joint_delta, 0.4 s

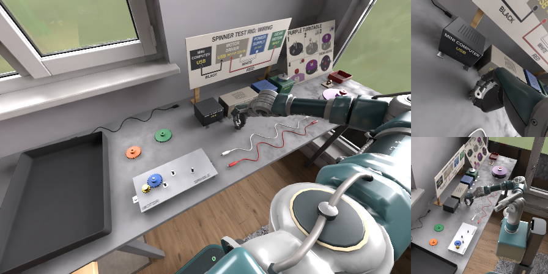R joints 71 96 -93 107 -125 39 -131, 445 -483 24, 1 0 -100, 95 -30 1, 15, tips 15 31 124, 24 60 126, 6 61 125, -10 40 65, -22 39 59. Torso joints 611. Base. Camera 114 -51 554, 52 -38 -77, -59 -81 0

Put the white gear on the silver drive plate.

R502503504504505504496485t501511497i499495498m500494498r500500496l501501496
